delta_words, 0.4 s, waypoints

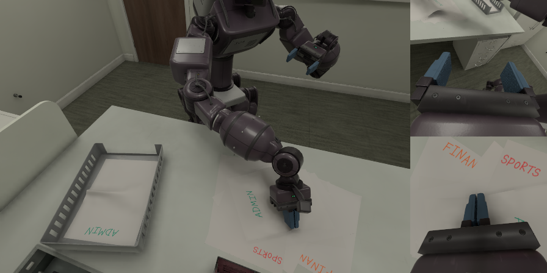R 231 586 232, 10 79 -61, -99 0 -16, 2. L 391 422 830, -77 30 -57, -63 -18 76, 94. Camera 1373, -1 72 69, 100 2 0

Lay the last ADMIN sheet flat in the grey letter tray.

R left 66 up 137 away 12 cw 12 open 1 L right 0
